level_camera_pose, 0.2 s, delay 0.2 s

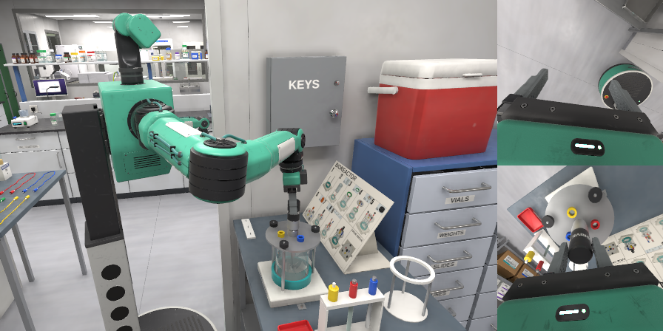R 128 447 841, 9 100 -1, 12 0 99, 42. L -284 605 1827, 0 100 0, 44 0 -90, 110. Base. Camera 736, -1 35 94, 100 2 0
R532612460509600499512500599042 L429651707500600500544500410110 B500500500

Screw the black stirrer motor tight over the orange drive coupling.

R532612460507600499512500599049
